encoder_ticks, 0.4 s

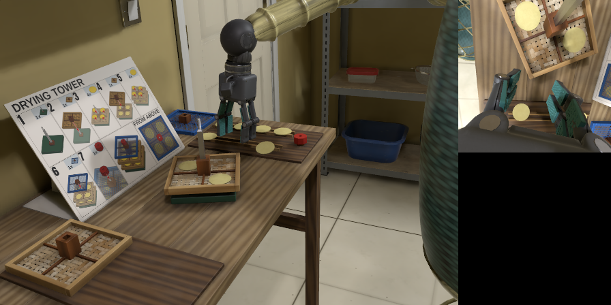R joints 103 44 69 112 -85 -70 -23, 692 -122 108, 4 10 -99, 100 -1 4, 62. Torso joints 649. Camera 1 714 560, 59 -69 -43, -78 -63 -7
3220,2545,2835,3324,1078,1255,1781,62,649

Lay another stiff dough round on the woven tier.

3261,2552,2756,3331,996,1141,1698,62,649
